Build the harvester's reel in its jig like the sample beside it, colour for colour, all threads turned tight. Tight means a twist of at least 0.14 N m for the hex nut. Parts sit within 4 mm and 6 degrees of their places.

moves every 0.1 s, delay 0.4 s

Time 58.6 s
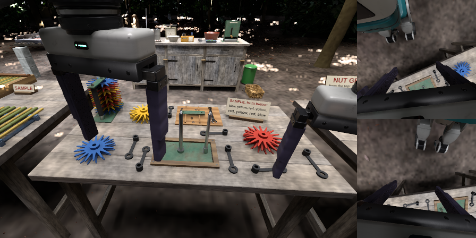C533 R566566300500600500407500536128e617511245 L479547306500600500407500536128e406493297

hold
R501506508502500499500 L494506508501498500500
R504516520504501498500 L484515520503495499500
R506526533507502497500 L475524531505492498500
R507533542509502496500 L470529538507490498500e472526496
R509537546511502496500 L468531541507489499500e473528495
R510538548512502496460 L467531542508489499460e475530494
R510539549512502495460 L466532543508489499460e477530493
R509538550511502495460 L465532544508488499460
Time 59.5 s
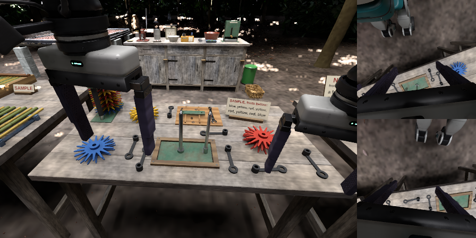C533 R568574310503600508407500538128e616514248 L471555316502600505404500527128e399499297

R509538550511503495460 L465532544508488500500
R510538549512503495478 L465532544509489501460
R509536546512502495500 L465531543509489501478
R508532542511502496500 L464531543509488501500e491526496
R507527536509502496500 L464531544508488501500
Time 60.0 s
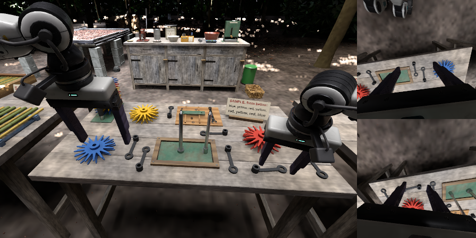C533 R573593334512596525409501541067e611523258 L455571338502598518400501508109e386516294

R506522529507501497500 L464531544508489501500
R503513518505500498500 L464530544509489502500
R501505507 L465531543509488502500
L466529541508489502500
L469526538507490502500
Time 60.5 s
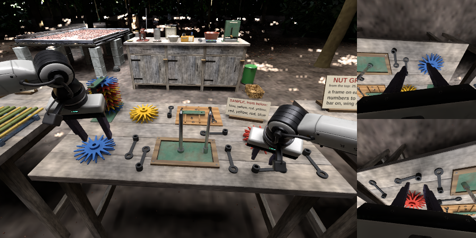C533 R578612359522588542411501545045e603535267 L433590363495594533401500484066e381529291

L473523533507492502500e508507512
L477520529506493502500e507508510
L485513520504495501500e506506508
L495504509
hold
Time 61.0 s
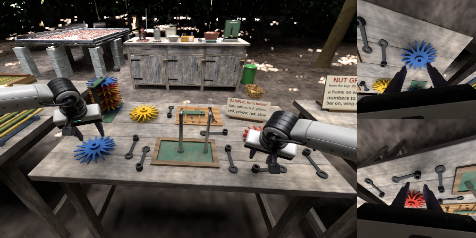C533 R579615362523587545411500545045e600537269 L415606385484589543406500465066e383532295

hold
hold
hold
L500509501
L500518501
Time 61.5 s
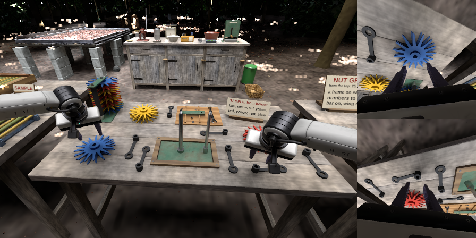C533 R579615362523587545411500545045e600537269 L409611392480587545409500459066e385534298

L500523500
L500523500
L500519500
L500513500500500500463
L500507500
hold
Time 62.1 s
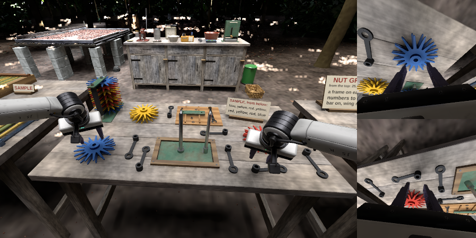C533 R579615362523587545411500545045e600537269 L409617392480587545409500459066e386536300

hold
hold
hold
L501498500
L504487500
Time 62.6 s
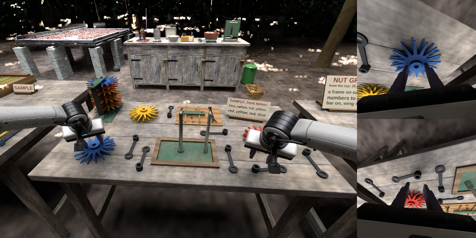C533 R579615362523587545411500545045e600537269 L409624392480587545409500459041e388537301

L509476500
L524469499
L540467499
L548466499500500501500e518484516
L550465499e522483518
L549465498e524481517
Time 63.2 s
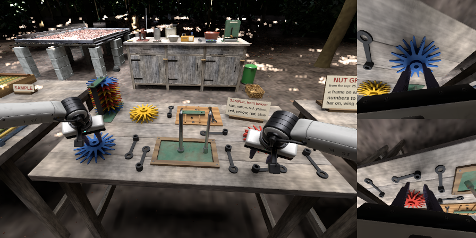C533 R579615362523587545411500545045e600537269 L411618392480587546409500460038e387536300

L549466498
L549465499
L550465499500501500500
L549465499
L548465499
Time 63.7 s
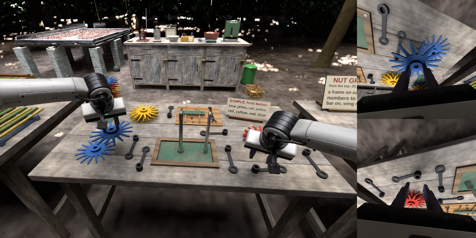C533 R579615362523587545411500545045e600537269 L433602391479587546409500459038e397528308

L545468499
L540472499
L533477499
L525482499501501499500
L513490500
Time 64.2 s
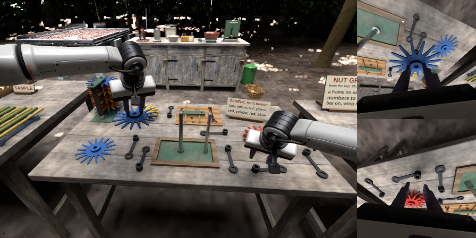C533 R579615362523587545411500545045e600537269 L463580390480587546408499460038e415518317

hold
hold
L500500500
L502500500
L512501500500501500500
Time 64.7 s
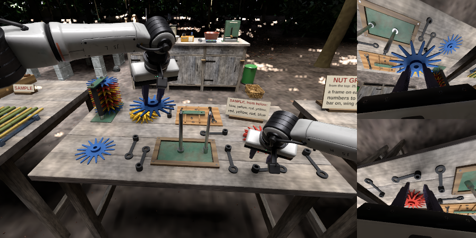C533 R579615362523587545411500545045e600537269 L479569389480586546408500461038e428513319

L523502499500502500500
L532503499500503501500
L536503499500504500500
L537503499500504500500
L534502499500503500500e528498500
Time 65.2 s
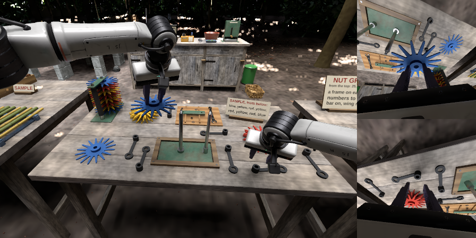C533 R579615362523587545411500545045e601537269 L481569389481586546408500462038e430513319

L528502499500503500500
L520502499
L510508499500501499500
L503514500
L500517501
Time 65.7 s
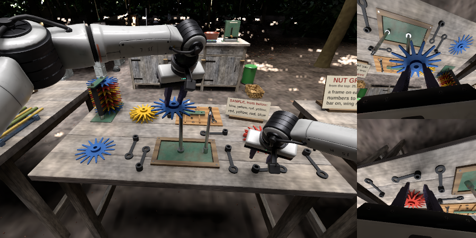C533 R579615362523587545411500545045e600537269 L500571389483587547406499467038e445513321

L500517501
L499523500
L500532500
L500542500
L500548500
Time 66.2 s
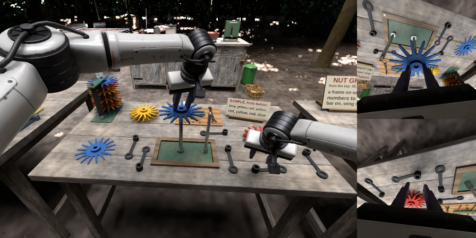C533 R579615362523587545411500545045e600537269 L505576389485587547405500469038e449516322

L500552500
L500552500
L500547500
L500541500
L500533500
